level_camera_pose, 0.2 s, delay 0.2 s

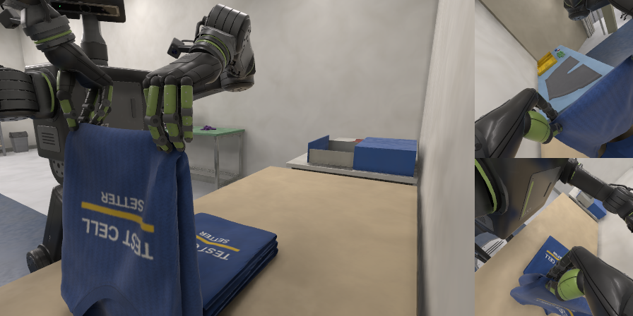R -291 42 510, -10 99 -13, 53 17 83, 0, tips 16 35 125, 21 50 125, 4 51 126, -13 47 122, -27 49 109. L -102 57 387, -9 99 -14, 53 16 83, 2, tips 15 -33 125, 20 -50 126, 9 -51 127, -13 -48 122, -28 -49 109. Base. Camera 1202, 0 21 98, 100 0 0
R427510377490599487553517583000t500500500i500500500m500500500r500500500l500500500 L475514347491599486553516583002t500500500i500500500m500500500r500500500l500500500 B500500500

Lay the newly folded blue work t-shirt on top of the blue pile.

R432516386488598483552521583000t504534484i497481491m501489494r500499500 L480520355488598483553521582000t504464484i499520491m497512493l500499500
